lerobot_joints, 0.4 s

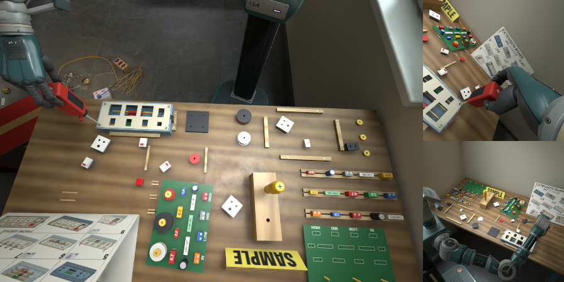R joints 71 59 -40 76 83 -76 -28, 640 -372 240, 18 -5 -98, 81 57 12, 37, tips 18 18 125, 23 70 125, 5 70 125, -10 43 56, -22 42 51. Torso joints 641. Base. Camera 734 94 667, -30 -12 -95, -40 92 1
{"j1.pos": 70.7, "j2.pos": 58.8, "j3.pos": -39.7, "j4.pos": 76.1, "j5.pos": 83.0, "j6.pos": -76.1, "j7.pos": -27.9, "grip.pos": 39, "thumb_x.pos": 18.4, "thumb_y.pos": 18.0, "thumb_z.pos": 124.7, "index_x.pos": 22.6, "index_y.pos": 70.2, "index_z.pos": 125.3, "middle_x.pos": 5.3, "middle_y.pos": 70.2, "middle_z.pos": 125.2, "ring_x.pos": -10.2, "ring_y.pos": 43.3, "ring_z.pos": 55.8, "little_x.pos": -21.5, "little_y.pos": 41.8, "little_z.pos": 51.0, "t1.pos": 640.9, "forward.pos": 0.0, "left.pos": 0.0, "turn_left.pos": 0.0}

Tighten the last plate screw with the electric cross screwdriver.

{"j1.pos": 71.4, "j2.pos": 58.5, "j3.pos": -39.4, "j4.pos": 75.4, "j5.pos": 83.7, "j6.pos": -77.1, "j7.pos": -29.0, "grip.pos": 23, "thumb_x.pos": 20.3, "thumb_y.pos": 32.9, "thumb_z.pos": 121.8, "index_x.pos": 22.6, "index_y.pos": 63.3, "index_z.pos": 123.4, "middle_x.pos": 5.3, "middle_y.pos": 63.7, "middle_z.pos": 123.2, "ring_x.pos": -10.3, "ring_y.pos": 43.5, "ring_z.pos": 55.3, "little_x.pos": -21.8, "little_y.pos": 41.5, "little_z.pos": 51.9, "t1.pos": 641.1, "forward.pos": 0.0, "left.pos": 0.1, "turn_left.pos": 0.0}
